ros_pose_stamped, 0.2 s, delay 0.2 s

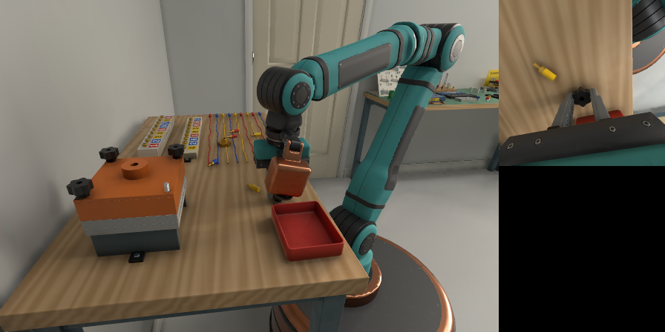R 287 209 24, 1 0 -100, -96 -27 -1, 30. Camera 273 731 349, 14 -88 -45, -99 -15 -1
pose: {position: {x: 0.2871, y: 0.2088, z: 0.0236}, orientation: {x: -0.798, y: 0.603, z: -0.003, w: 0.001}}
gripper: {position: 0.0300}

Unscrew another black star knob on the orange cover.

pose: {position: {x: 0.2870, y: 0.2086, z: 0.0288}, orientation: {x: -0.798, y: 0.602, z: -0.002, w: 0.001}}
gripper: {position: 0.0460}
